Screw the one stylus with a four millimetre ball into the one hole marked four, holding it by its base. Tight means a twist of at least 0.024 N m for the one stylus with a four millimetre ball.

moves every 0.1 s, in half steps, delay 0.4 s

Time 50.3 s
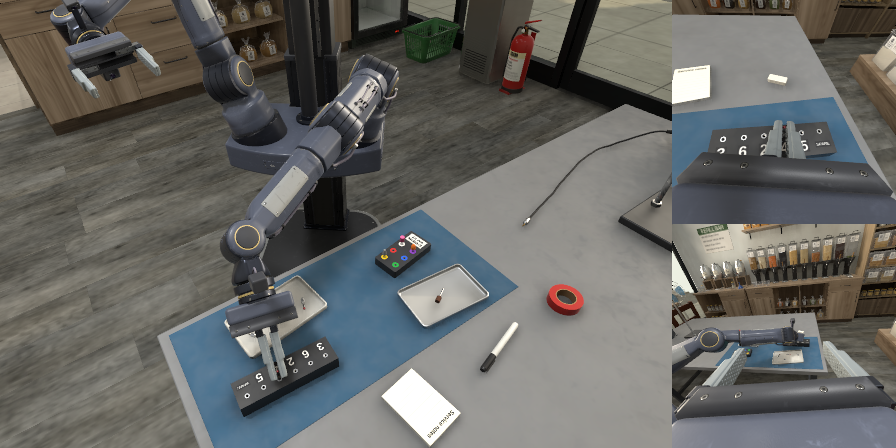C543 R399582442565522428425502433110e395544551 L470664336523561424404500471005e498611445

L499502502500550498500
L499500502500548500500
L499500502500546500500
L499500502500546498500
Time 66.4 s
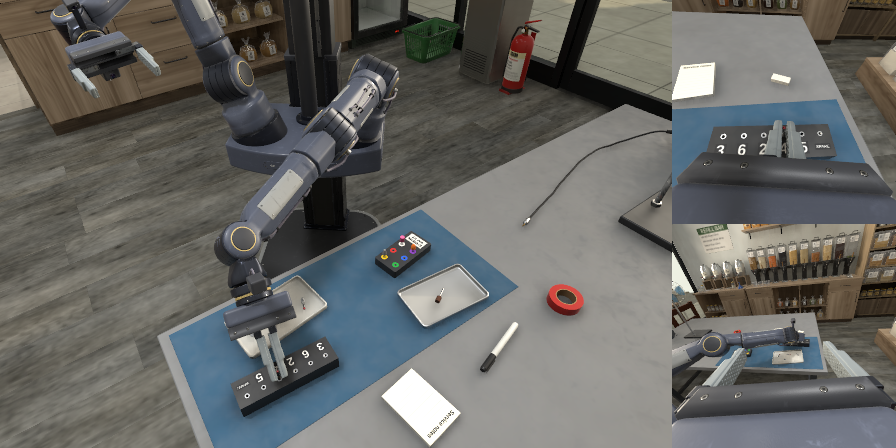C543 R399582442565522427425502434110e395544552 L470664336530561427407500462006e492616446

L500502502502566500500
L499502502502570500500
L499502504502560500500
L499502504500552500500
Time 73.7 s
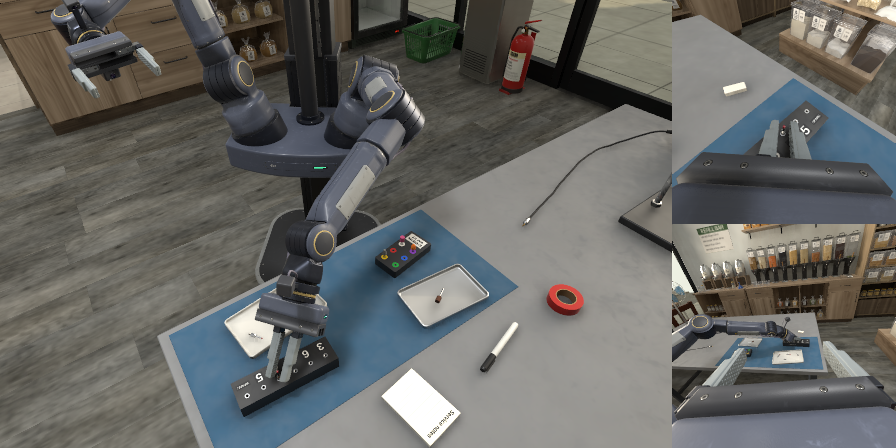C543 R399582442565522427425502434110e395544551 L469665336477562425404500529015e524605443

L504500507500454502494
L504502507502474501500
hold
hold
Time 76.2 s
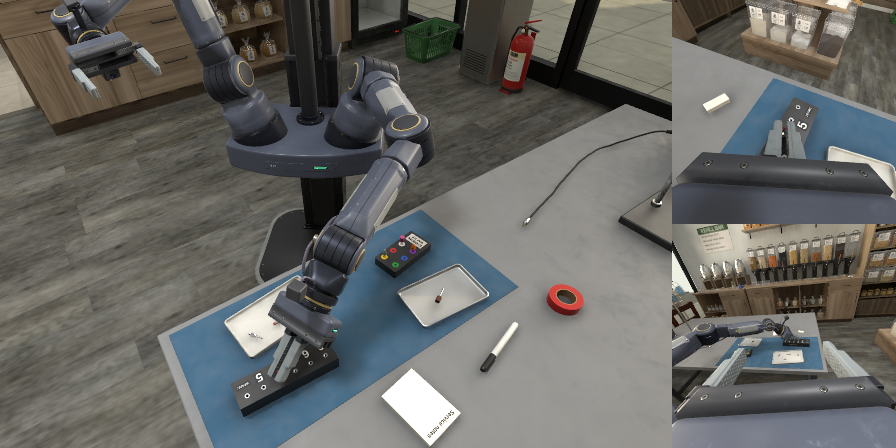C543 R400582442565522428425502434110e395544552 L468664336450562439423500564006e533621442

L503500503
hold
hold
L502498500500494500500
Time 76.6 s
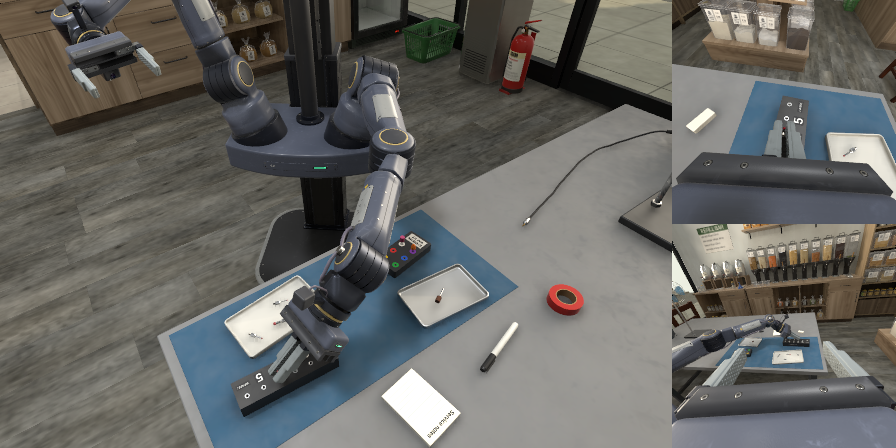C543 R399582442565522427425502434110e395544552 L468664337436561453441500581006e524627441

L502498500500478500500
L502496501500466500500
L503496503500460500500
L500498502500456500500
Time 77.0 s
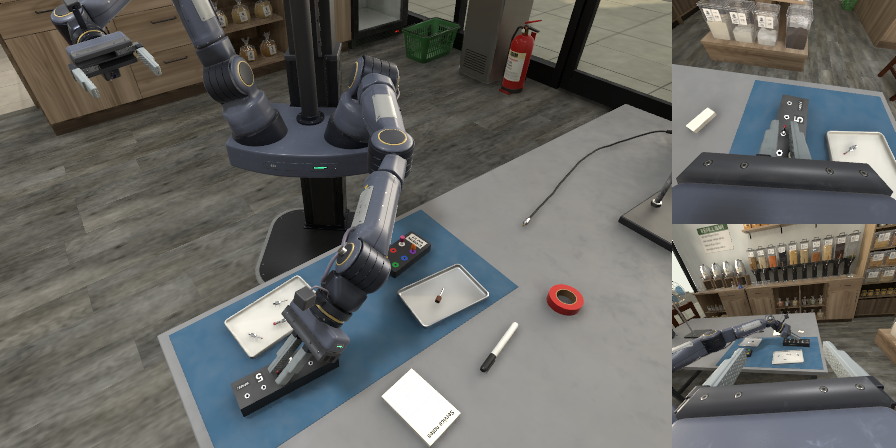C543 R400582442565522428425502434110e395544552 L468665337436561453441500581015e524627441

L502500501500454500500
L502500501500454502500
L502498501500454502500
L502498501500452502500
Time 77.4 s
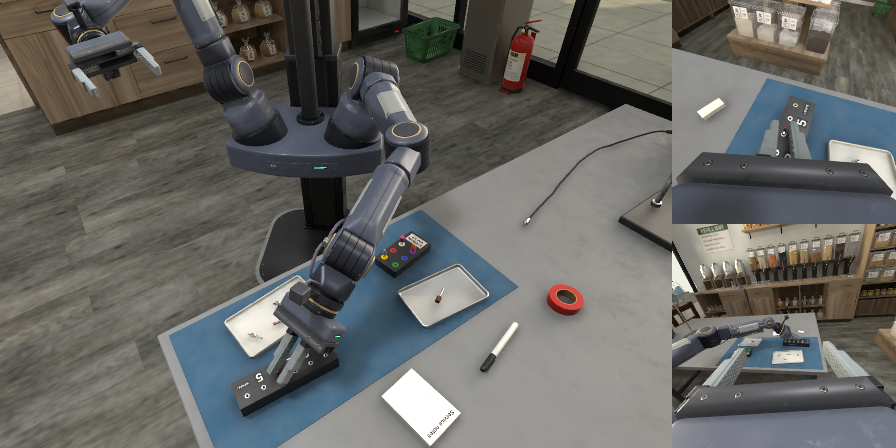C543 R400582442565522427425502434110e395544551 L468665337449562440425501566015e533622442

L506496500500450500500
L506498500500440500500
L504498501500428500500
L502498501500428500500
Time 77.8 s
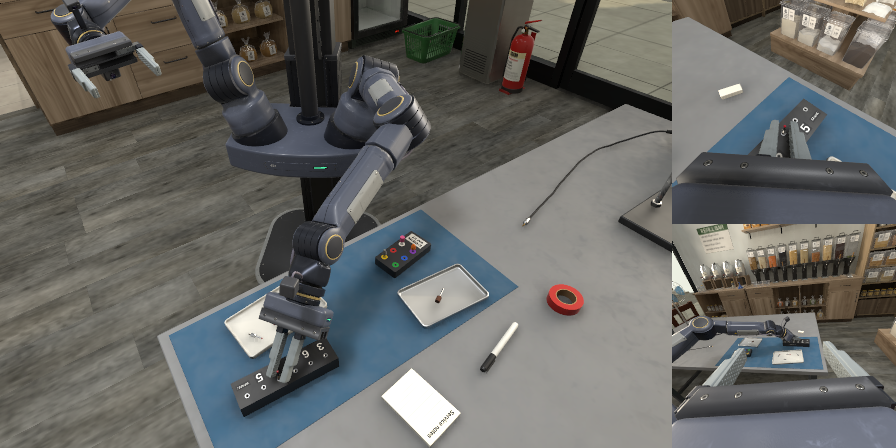C543 R400582442565522427425502434110e395544551 L468665336472562427407500536015e527607442

L503498503500440500500
L506500507500458502494
L504502507500478502500
hold
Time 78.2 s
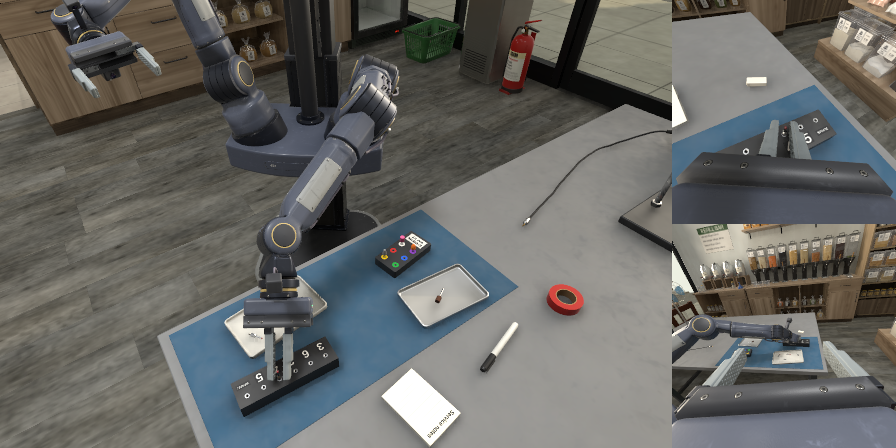C543 R399582442565522427425502434110e395544551 L470665336505561421400500494015e509604444

hold
hold
L503498503500500500497
hold
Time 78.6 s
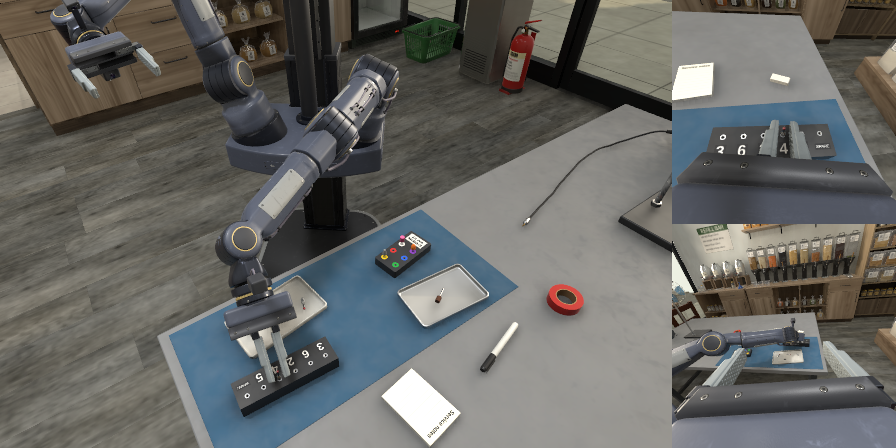C543 R399582442565522427425503434110e395544551 L470664336530561427407500462015e492616446

hold
L500498502500506500500
L500498502500522500497
L500498502500536500500
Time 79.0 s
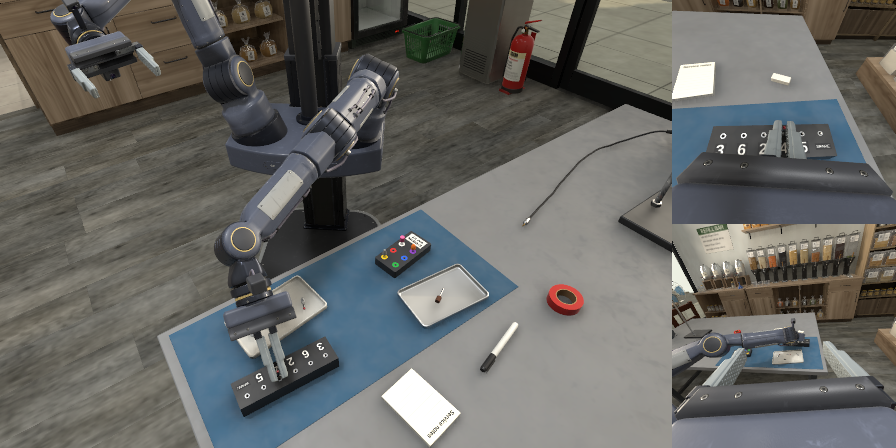C543 R399582442565522427425502434110e395544552 L470665336530561427408500462006e492617446

L500500500500554500500
L499500502502570500500
L499500502502568500500
L499500504500558500500
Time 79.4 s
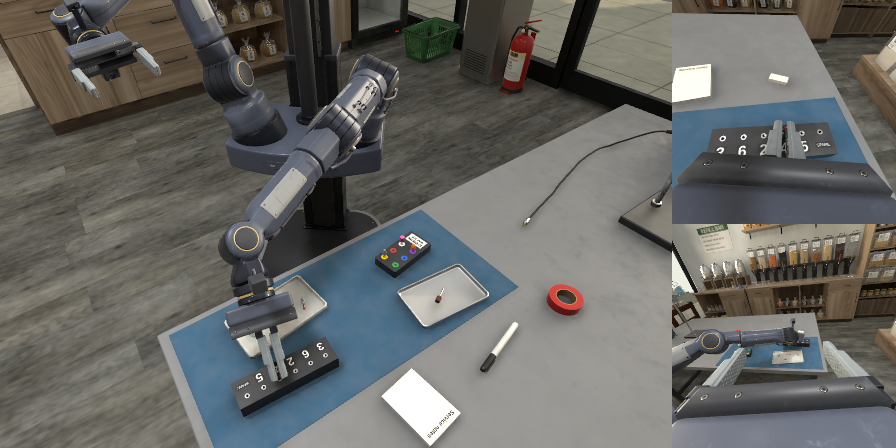C543 R399582442565522428425502433110e395544551 L470665336525561425405500469005e497612445

L499500504500552498500
L499500504500548498500
L499500504500546500500
L499498504500546500500
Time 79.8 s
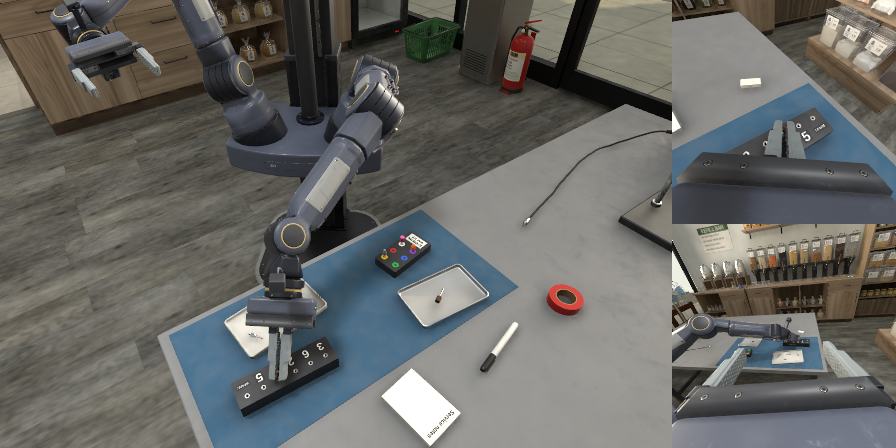C543 R399582442565522428425502434110e395544551 L469665336488562422401500515005e518603443

L499498504500544500500e507576496
L500498502500544500500
L500498502498540500500
L501498504498534500500
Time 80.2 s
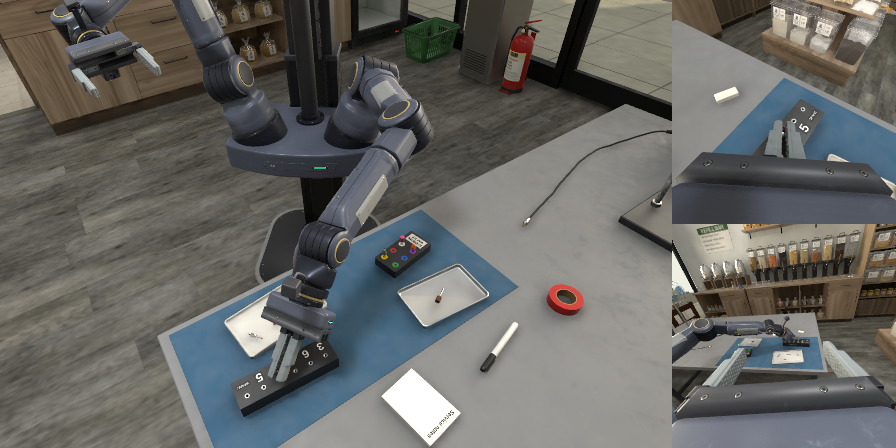C543 R399582442565522428425502433110e395544551 L468665336460562432414500550005e532614442

L501500504498518500500
hold
hold
hold
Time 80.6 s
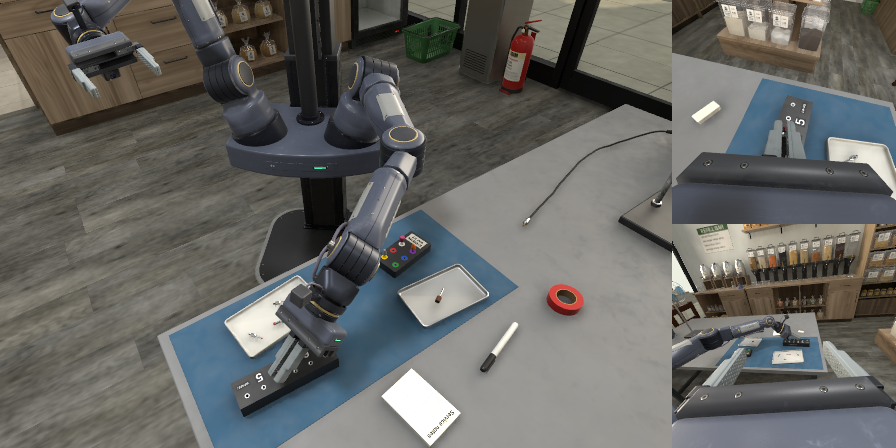C543 R399582442565522427425502434110e395544552 L468665337440562449435500576006e528626441

L503500503500500500510
L503500503500500500509
hold
hold
hold
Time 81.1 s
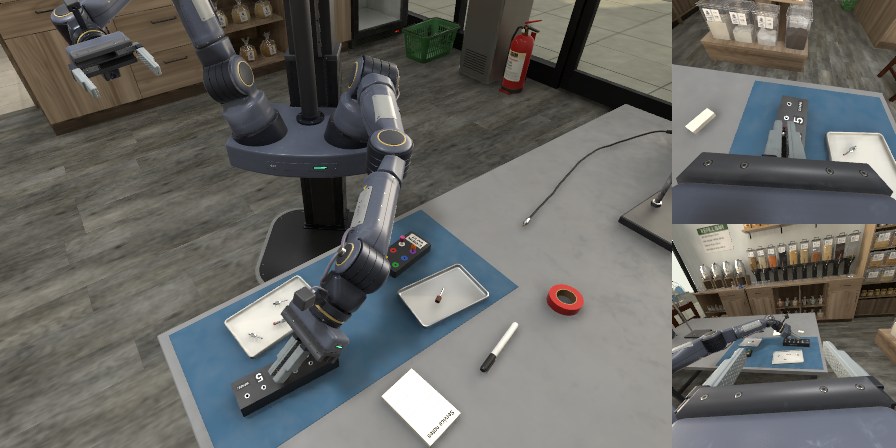C543 R399582442565522428425502434110e395544552 L468665337436561453441500581006e523627441

hold
L500496502500492498500
L502496500500478498500
L504496501500466500500
L502498501500460502500
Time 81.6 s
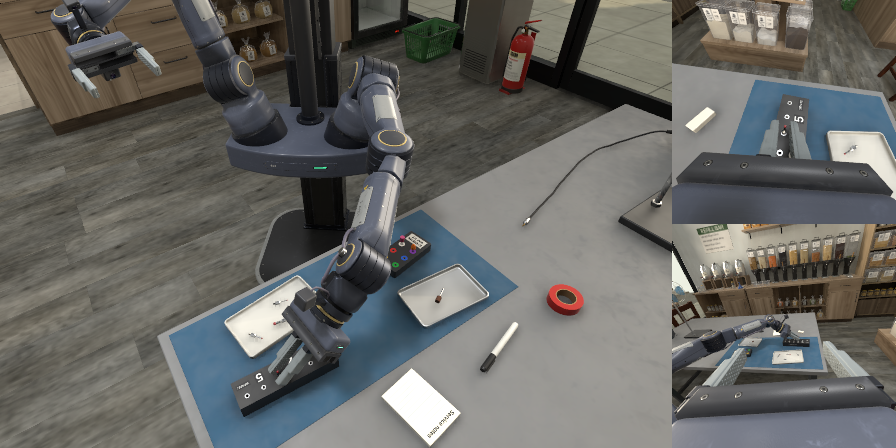C543 R399582442565522427425502434110e395544551 L468665337436561453441500581015e523627441

L500498502500456500500
L500498502500454500500e489426505
L502498501500454502500
L506500500500454502500
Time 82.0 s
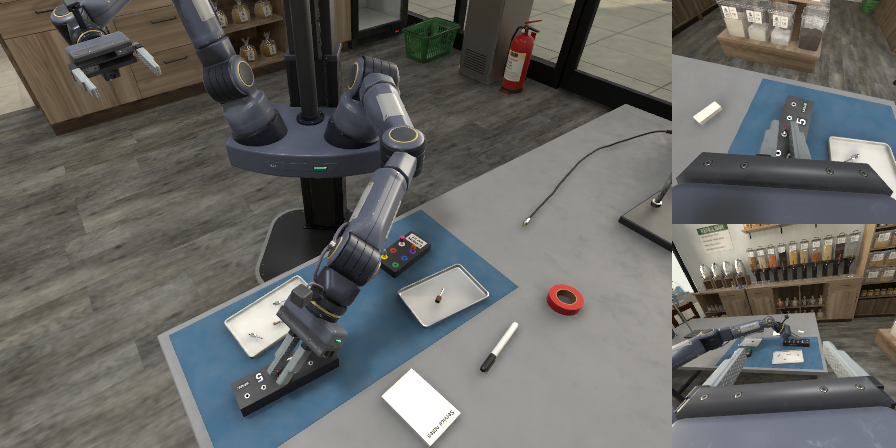C543 R399582442565522428425502434110e395544551 L468665336445562445430500571015e531625441

L504500501500450500500
L504496501500450500500
L504496501500440500500
L506498500500426500500
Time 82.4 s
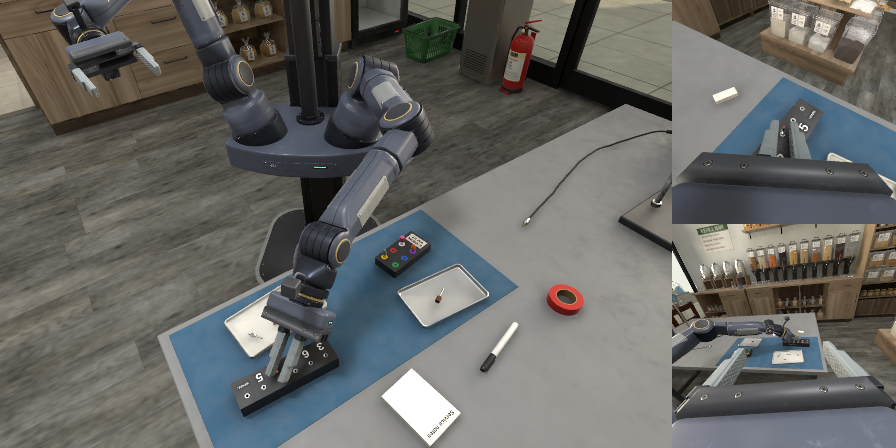C543 R399582442565522427425502434110e395544551 L468665336466562429410500544015e530611442

L504496501498430500500
L503498503498442500500
L504500507500460500494
L502502508502480500500
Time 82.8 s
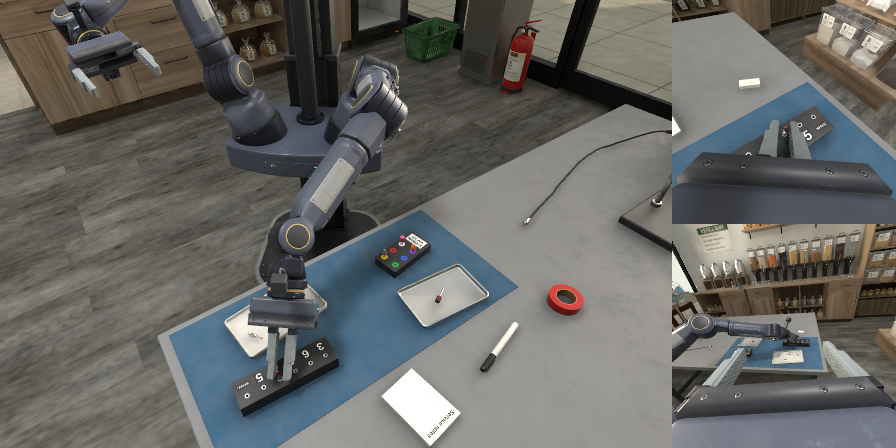C543 R400582442565522427425502434110e395544551 L469665336496562421400500506015e514603443

hold
L505500503500498500497
hold
hold
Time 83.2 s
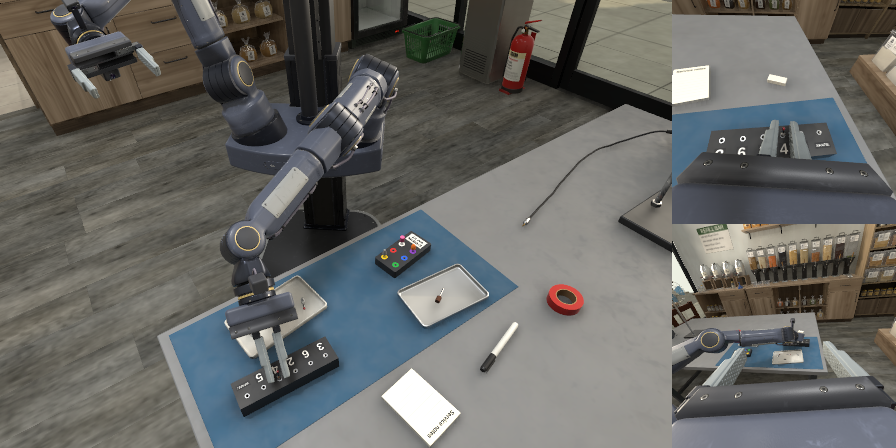C543 R399582442565522427425503434110e395544551 L470664336528561426406500465015e494615445

L502498501500508500500
L500498500500524500497
L500500500500538502500
L500500500500558502500
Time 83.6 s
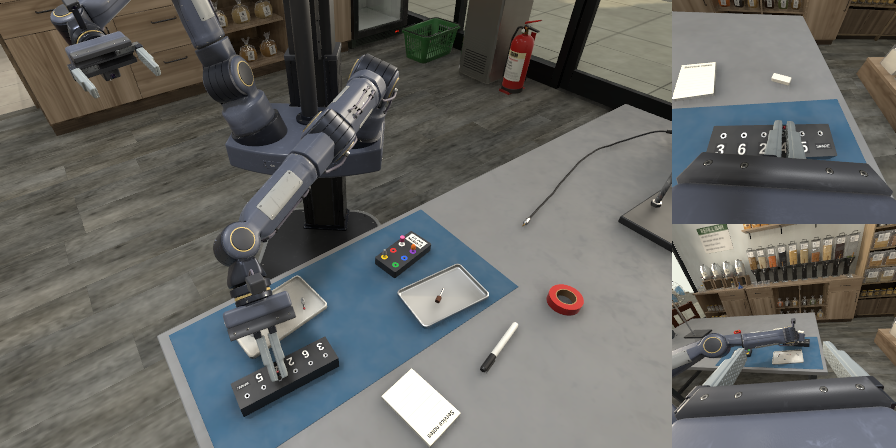C543 R399582442565522427425502434110e395544551 L470665336531561427408500462006e491617446

L499500502500572500500
L499500502500568500500
L499502502500558498500
L499502504500550498500
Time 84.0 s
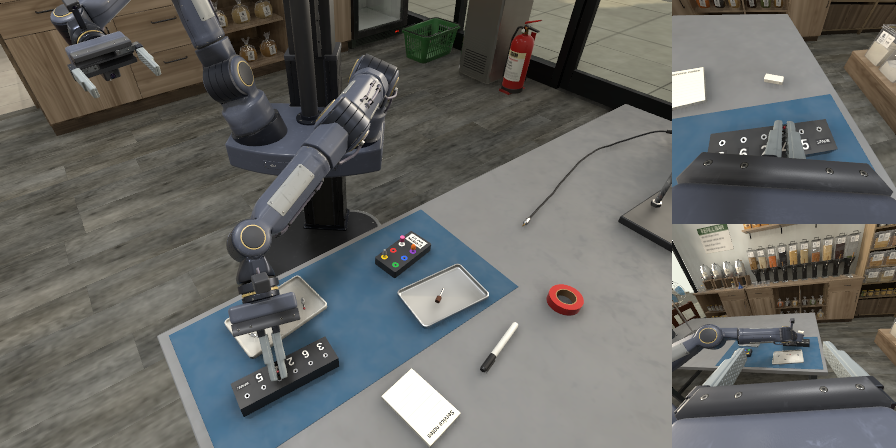C543 R399582442565522428425502433110e395544551 L470665336518561423403500477005e501609444

L499500504500548500500
L499500502500548500500
L499498502500546500500
L499498502500544500500
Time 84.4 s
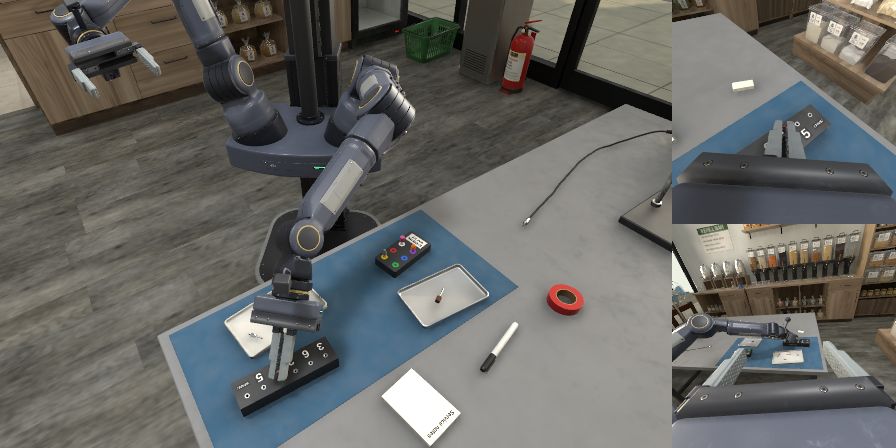C543 R399582442565522428425502434110e395544551 L469665336480561424403500526005e523604443

L500498502498542500500
L500498502498540500500
L501498504498532500510
L501500504498516500509
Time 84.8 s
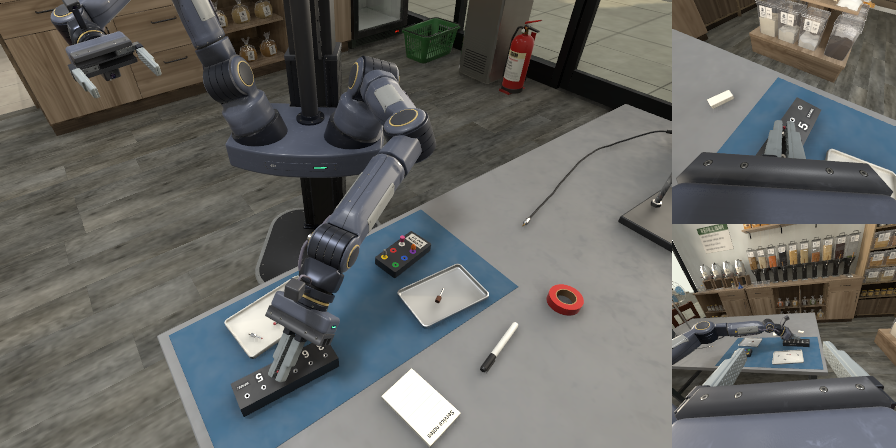C543 R400582442565522428425502434110e395544551 L468665336454562436419500558005e533618442

hold
hold
hold
L500498502
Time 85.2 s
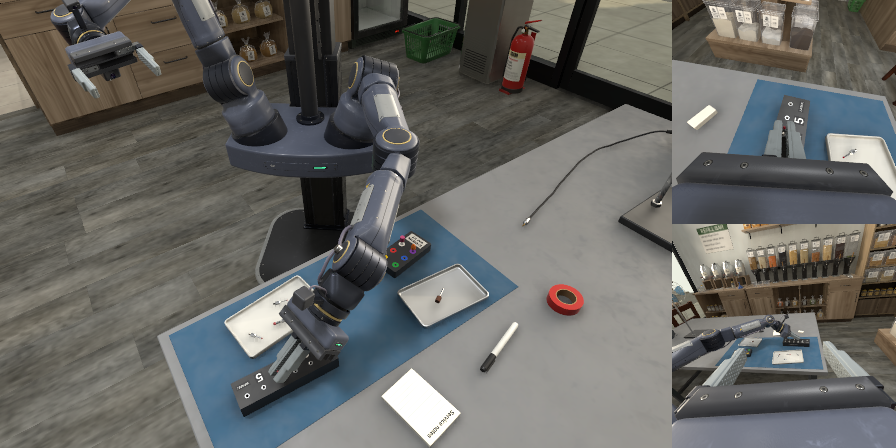C543 R399582442565522427425502434110e395544552 L468665337437562453439499580006e525626441

L500496500500492498500
L502496500500476498500
L504498501500464500500
L502498501498458500500
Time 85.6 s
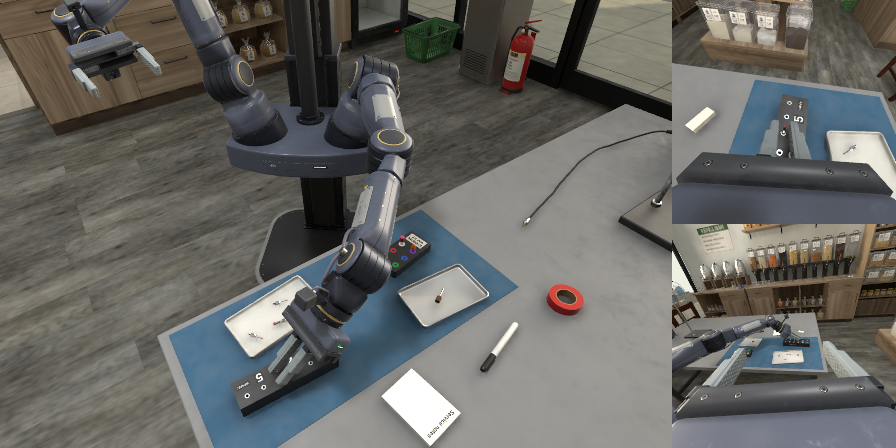C543 R400582442565522428425502433110e395544551 L468665337436561454441500581015e523627441

L500498502498456500500
L500500502500454502500
L502500501502454501500
L502498501500452502500
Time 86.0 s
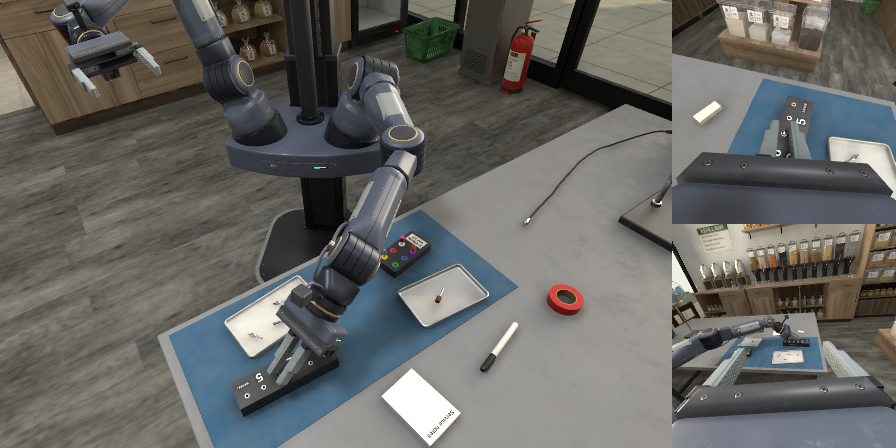C543 R399582442565522427425502434110e395544551 L468665336445562444429500571015e531624441

L506496500500450500500
L506496500500448500500
L506498500500438502500
L504498501500426502500
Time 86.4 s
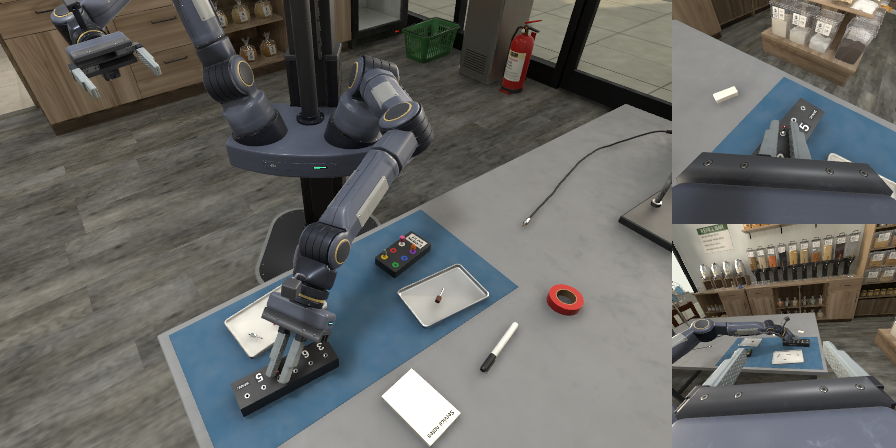C543 R399582442565522427425502434110e395544551 L468665336466562429410500543015e530611442

L503496503500432500500
L503500505500446500500
L505502505500460500494
L504502507
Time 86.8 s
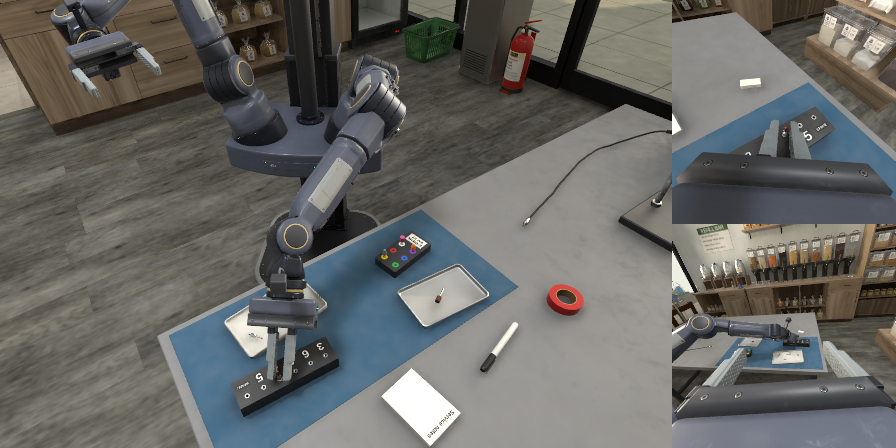C543 R400582442565522427425502434110e395544551 L469665336497562421400500504015e514603443

hold
hold
hold
L502500501500498500497
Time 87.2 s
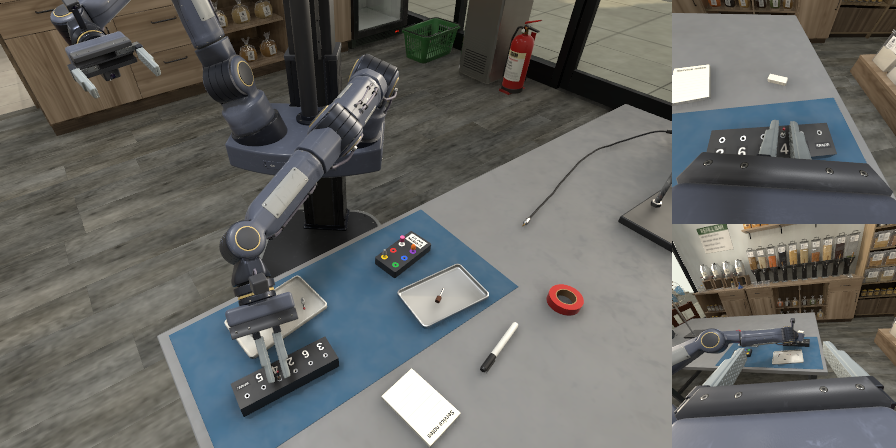C543 R399582442565522427425502434110e395544551 L470665336528561426407500464015e493616446

hold
L502500501500500500500
L502500501500510500500
L500500500500526500497
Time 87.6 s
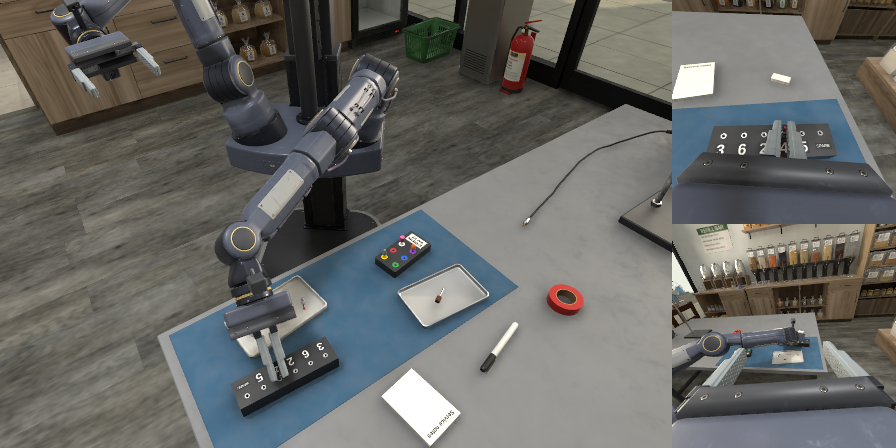C543 R399582442565522427425502434110e395544552 L470665336530561427407500462007e492616446

L500500500500540500500
L500500500500558500500
L498502500502572500500
L499502502502568500500
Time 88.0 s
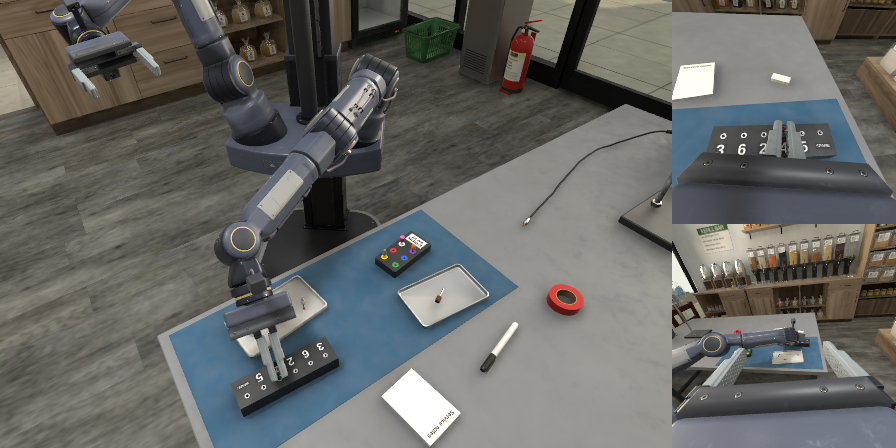C543 R399582442565522428425502434110e395544551 L470665336528561426407500464006e494615445

L499502502500558500500
L499502502500552498500
L499500502500548498500
L499500502500546500500
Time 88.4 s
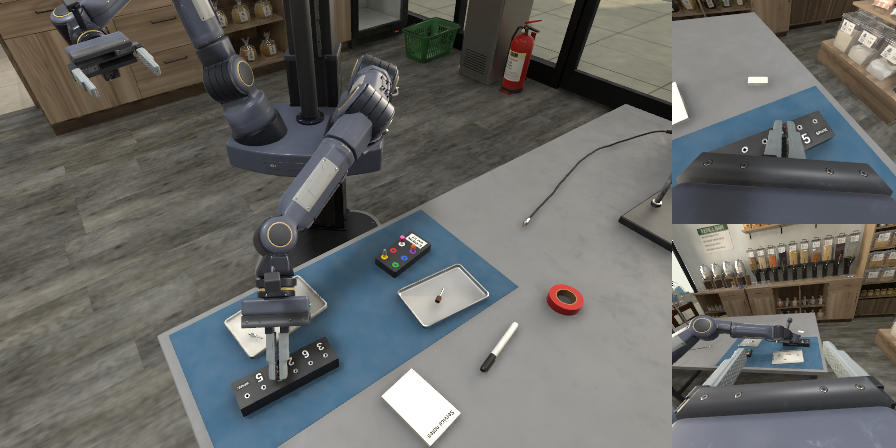C543 R399582442565522428425502434110e395544551 L469665336496562421400500505006e514603443

L499500502498544500500
L499498502498544499500
L500498502498544499500
L500498502498542500500
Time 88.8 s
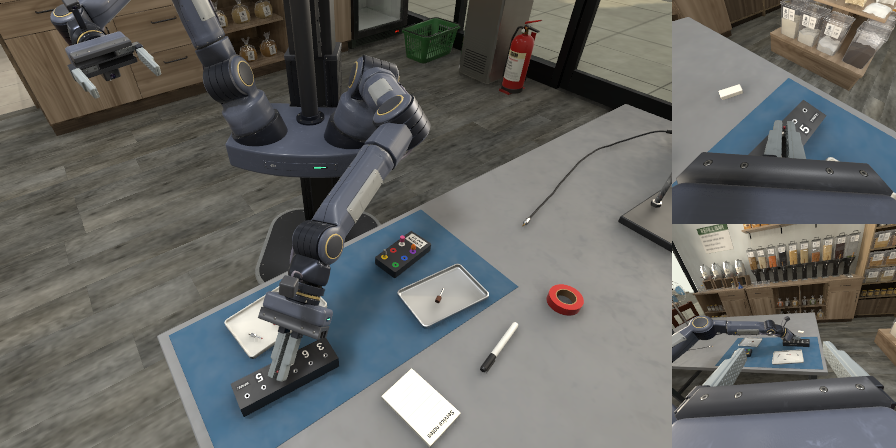C543 R399582442565522428425502434110e395544551 L468665336465562430410500544006e530611442

L501500504498530500500
hold
L500500502500502500500
hold
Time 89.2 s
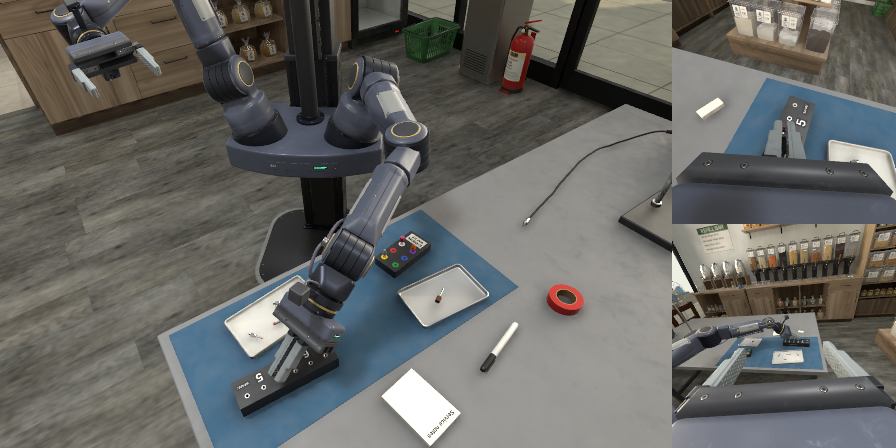C543 R399582442565522428425502434110e395544552 L468665337444562445430500572006e531624441

hold
hold
L503500503500500500510
L503500503500500500509
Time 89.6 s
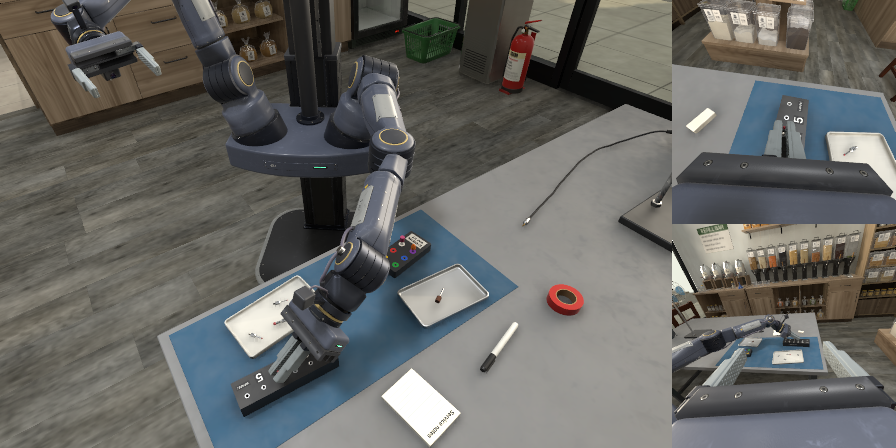C543 R400582442565522428425502434110e395544552 L468665337437561453441500580006e524627441

hold
hold
hold
hold
L500496500500490500500
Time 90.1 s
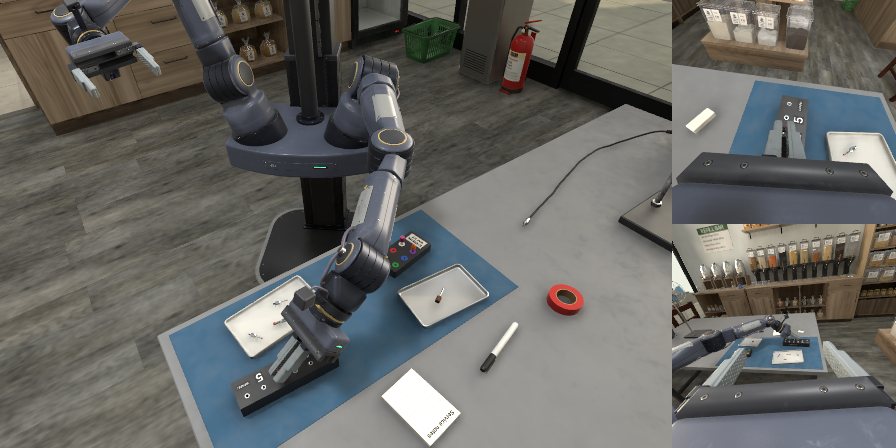C543 R399582442565522427425502434110e395544551 L468665337436561453441500580006e524627441

L502496500500474500500
L502496501500464500500
L502498501500460500500
L500500502500456500500
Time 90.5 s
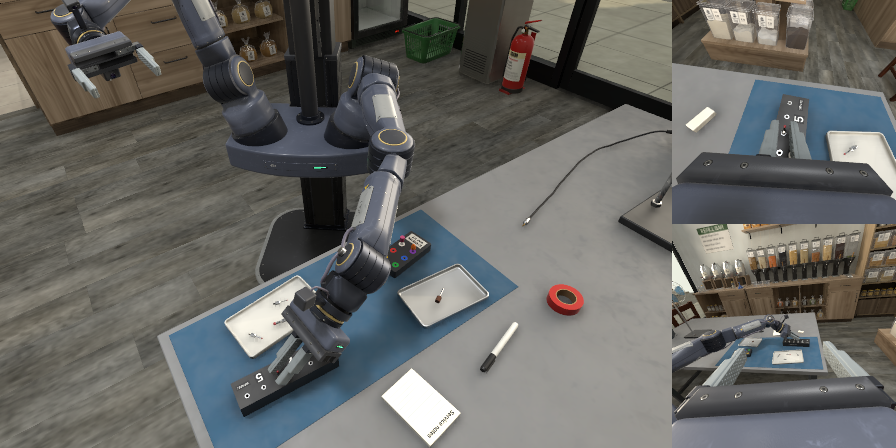C543 R399582442565522427425502434110e395544551 L468665337437562453440500580015e524627441

L502500501500454500500
L502498501500454500500
L502498501500452502500
L504498501500450502500
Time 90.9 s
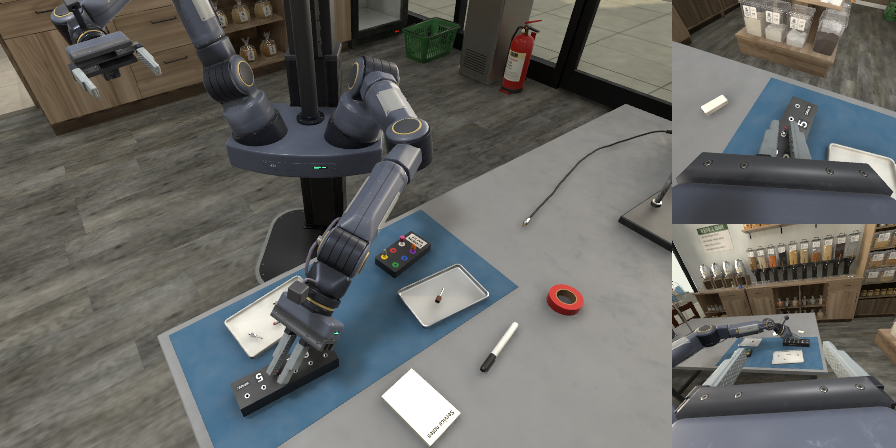C543 R400582442565522427425502434110e395544551 L468665336453562437420500560015e533621442

L506496500500450500500
L506498500500438500500
L506498500500426500500
L503496503498432500500
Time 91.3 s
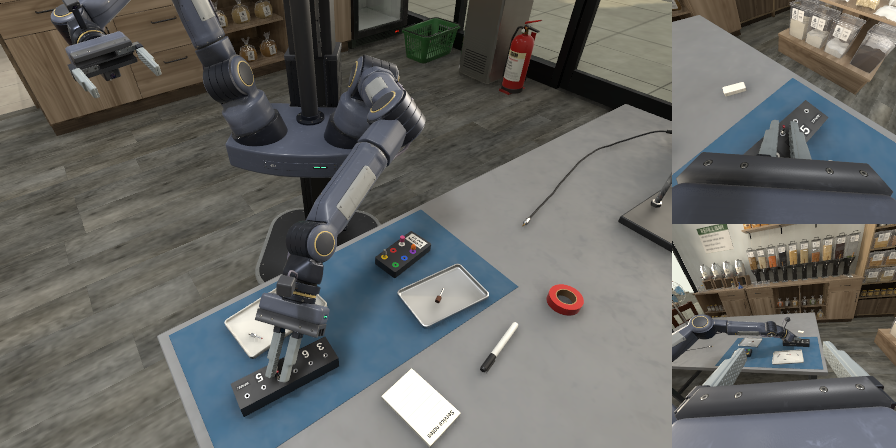C543 R399582442565522427425502434110e395544551 L469665336477562425405500530015e526607442

L503498505500446500500
L505502505500464500494
L502504508500482502500
L503500505
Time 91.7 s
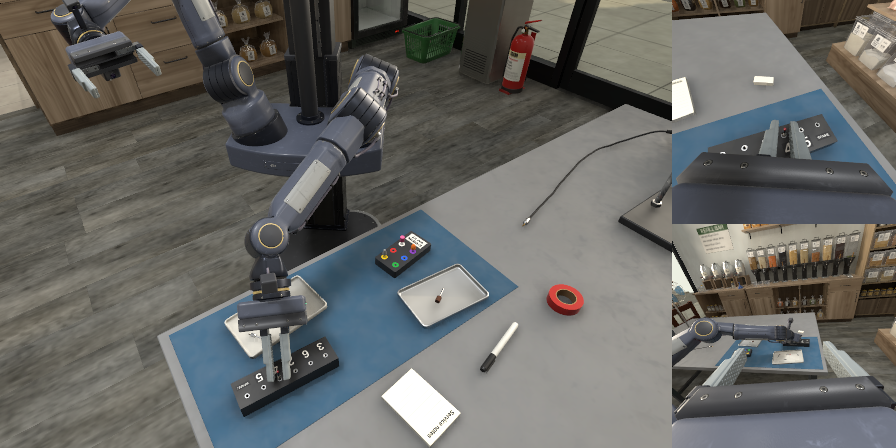C543 R399582442565522427425502434110e395544551 L469664336514561422401500483015e507605444

hold
L502500501500500500497
hold
L502500501500500500497
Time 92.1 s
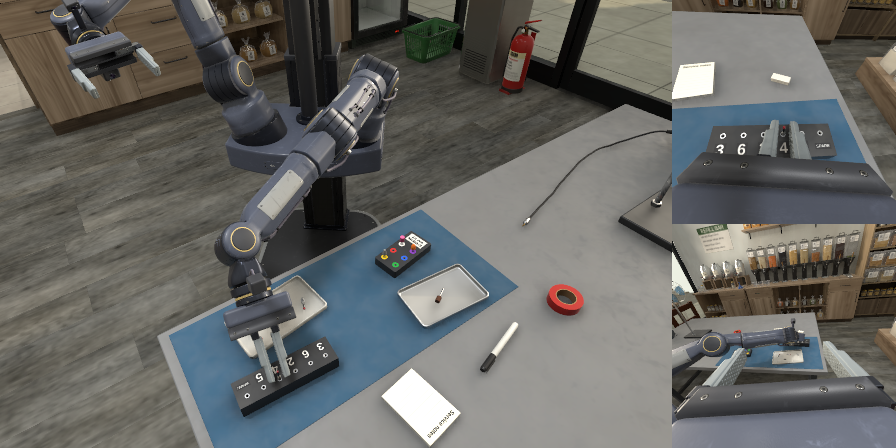C543 R399582442565522427425502434110e395544551 L470665336530561427408500462015e492616446

hold
L502498501500510500500
L500498500500528500500
L500500500500542500500
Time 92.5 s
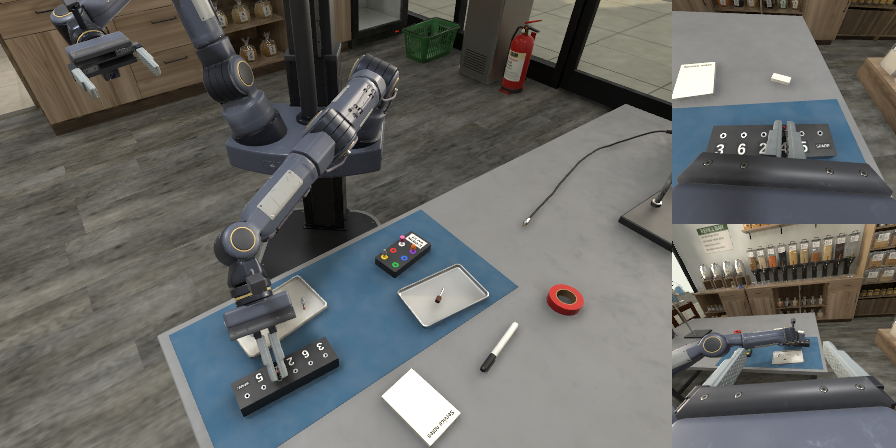C543 R399582442565522427425502434110e395544551 L470665336530561427408500462006e492617446

L500500500500560500500
L499500502502572500500
L499500502502566500500
L499500502500556500500
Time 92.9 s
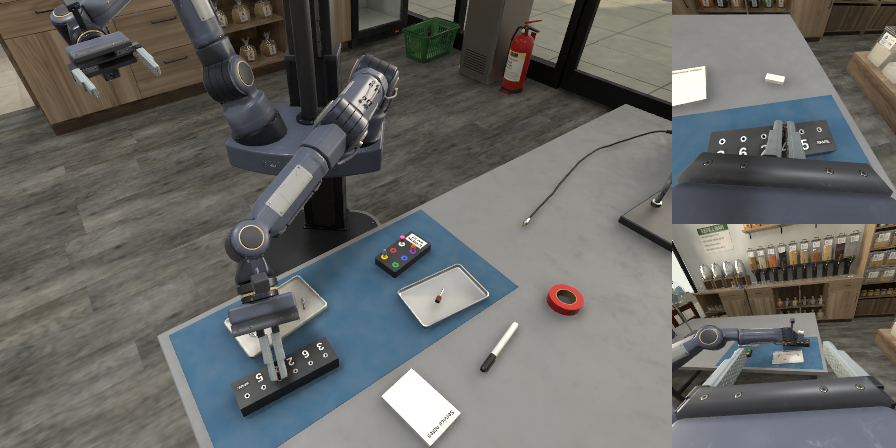C543 R399582442565522428425502433110e395544551 L470665336520561423403500475005e498611445

L499500502500550498500
L499500502500548498500
L499500502500546500500
L499498502498546500500
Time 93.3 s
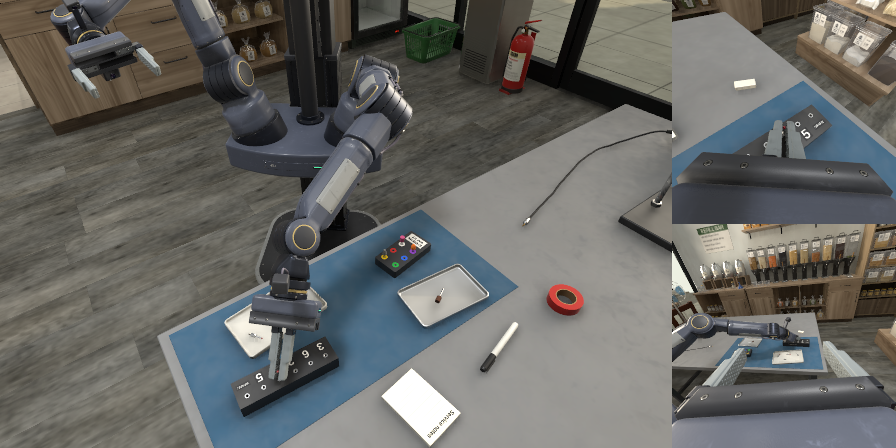C543 R399582442565522428425502434110e395544551 L469665336482562424403500523005e519603443

Re501500498 L499498502498544500500e499574496
L500498502498542500500
L500498502498540500510
L501500504498528500509
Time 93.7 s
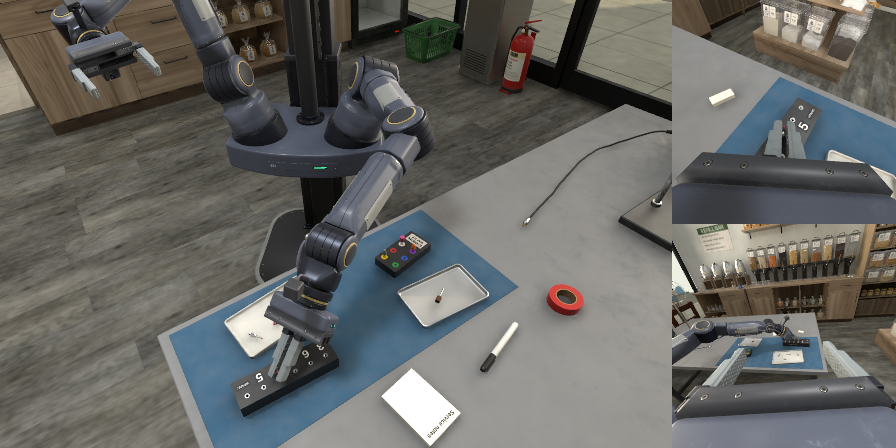C543 R400582442565522428425502434110e395544551 L468665336456562435417500556006e533615442

L500500502498512500500
hold
L500498502
L502498501500488498500
